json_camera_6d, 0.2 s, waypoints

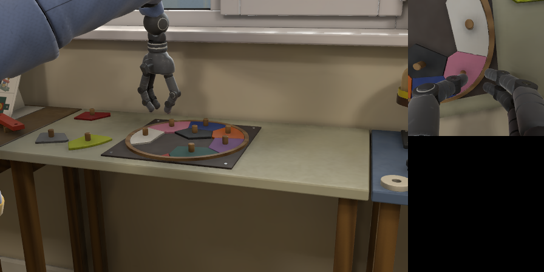R -139 -98 1551, 1 92 40, -84 -21 50, 31, tips 0 -27 177, 15 26 178, -15 26 178. Base. Camera 455, -2 -95 -31
{"arm": {"position": [-0.139, -0.098, 1.551], "rotation": [-0.540, 0.342, -0.769, -0.842, -0.206, 0.499], "gripper": 0.031, "thumb": [0.000, -0.027, 0.177], "index": [0.015, 0.026, 0.178], "middle": [-0.015, 0.026, 0.178]}, "base": [0.000, 0.000, 0.000]}

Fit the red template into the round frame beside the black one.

{"arm": {"position": [-0.183, -0.107, 1.580], "rotation": [-0.524, 0.368, -0.768, -0.851, -0.212, 0.480], "gripper": 0.031, "thumb": [0.000, -0.028, 0.177], "index": [0.015, 0.026, 0.178], "middle": [-0.015, 0.025, 0.178]}, "base": [0.000, 0.000, 0.000]}
